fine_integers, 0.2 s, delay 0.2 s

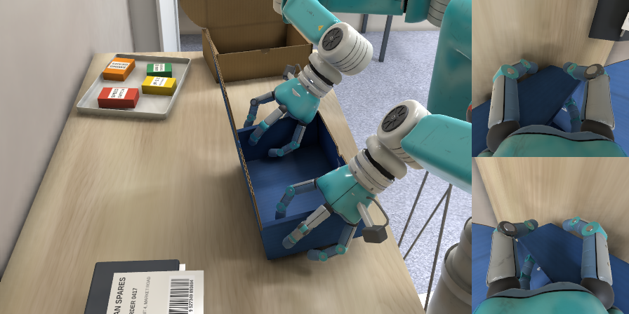R 483 -146 57, 63 -5 -77, -50 74 -45, 52, tips 0 -33 123, 33 0 123, 0 32 123, -33 0 123. L 495 94 52, 63 -6 -77, 61 66 45, 56, tips 0 34 123, 33 0 123, 0 -36 123, -34 0 123. Base. Camera 698 552 573, -18 -77 -61, -97 23 0
48349,-14603,5654,-8758,23312,-3730,5217,0,-3310,12334,3260,0,12304,0,3247,12285,-3261,0,12330,49461,9383,5183,10495,22397,2975,5615,0,3388,12330,3335,0,12297,0,-3566,12328,-3413,0,12311,0,0,0

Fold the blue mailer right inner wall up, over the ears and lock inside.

46349,-17297,11673,-9338,25273,-2853,5521,0,-3454,12330,3440,0,12298,0,3428,12279,-3434,0,12323,47547,12637,11994,11453,24900,1362,4532,0,2940,12334,2884,0,12299,0,-2909,12348,-2912,0,12303,-1,0,-1
